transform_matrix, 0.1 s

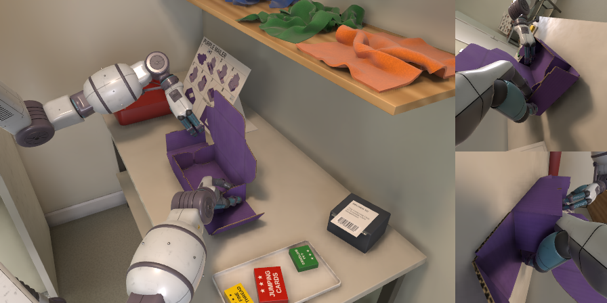R 649 25 30, 84 2 -54, -1 100 2, 0, tips 22 47 153, 35 65 154, 7 65 153. L 650 323 102, 42 -10 -90, 7 99 -8, 0, tips 22 -48 152, 30 -65 154, 6 -65 154. Base. Camera 264 -706 779, 36 73 -58, 89 -45 -1
right matrix: -0.536 -0.006 0.844 0.649 0.015 1.000 0.016 0.025 -0.844 0.021 -0.536 0.030; gripper: 0.000; thumb: 0.022 0.047 0.153; index: 0.035 0.065 0.154; middle: 0.007 0.065 0.153
left matrix: -0.904 0.072 0.422 0.650 0.032 0.994 -0.102 0.323 -0.427 -0.078 -0.901 0.102; gripper: 0.000; thumb: 0.022 -0.048 0.152; index: 0.030 -0.065 0.154; middle: 0.006 -0.065 0.154
base: 0.000 0.000 0.000

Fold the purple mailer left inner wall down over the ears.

right matrix: -0.524 -0.008 0.852 0.647 -0.002 1.000 0.008 0.022 -0.852 0.003 -0.524 0.016; thumb: 0.025 0.078 0.140; index: 0.029 0.047 0.145; middle: 0.007 0.058 0.149
left matrix: -0.907 -0.007 0.421 0.651 0.029 0.996 0.079 0.280 -0.420 0.083 -0.904 0.120; thumb: 0.025 -0.073 0.142; index: 0.029 -0.047 0.145; middle: 0.006 -0.056 0.150
